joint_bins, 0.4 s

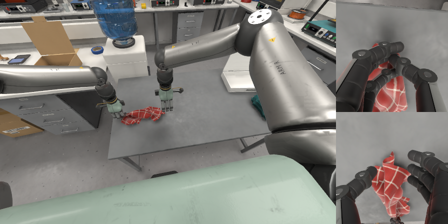R joints 106 14 -121 90 -63 15 -14, 557 -76 879, 0 -1 -100, -100 1 0, 48, tips 0 -33 144, 23 33 146, 0 32 146, -23 33 146. L joints 101 30 -127 89 -58 10 -31, 569 215 819, 0 0 -100, 100 -1 0, 0, tips 0 4 143, 23 8 141, 0 -11 147, -23 12 140. Torso joints 712. Base. Head -10 55. Camera 127 -12 1427, 56 -10 -82, -17 -98 0

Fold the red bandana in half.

112 114 124 105 135 125 123 101 128 128 128 128 128 128 128 128 128 128 128 128 128 128 128 128 128 128 128 0 128 128 128 128 128 128 128 128 128 128 128 128 128 128 128 128 128 128
